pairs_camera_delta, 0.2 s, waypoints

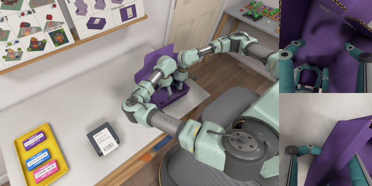R 251 -42 1055, -2 65 76, -83 42 -38, 6, tips 0 -19 130, 4 2 130, -8 2 129. L 142 -26 976, 5 46 88, -100 8 2, 103, tips 0 62 148, 63 -28 147, -42 -24 147. Base. Camera 1624, 2 -59 -80

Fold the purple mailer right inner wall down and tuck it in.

R: position x=+2 y=+2 z=+0 rotation rx=+0.0 ry=+0.2 rz=-0.2 grip=-6 thumb thumb_x=+0 thumb_y=+9 thumb_z=-6 index index_x=+0 index_y=-7 index_z=-2 middle middle_x=+2 middle_y=-6 middle_z=-3 | L: position x=+26 y=-20 z=-42 rotation rx=-1.2 ry=-3.4 rz=-4.7 grip=-10 thumb thumb_x=+0 thumb_y=-9 thumb_z=-2 index index_x=-12 index_y=-2 index_z=+0 middle middle_x=+0 middle_y=+0 middle_z=+0 | base forward=+0 left=+0 turn_left=+0.0
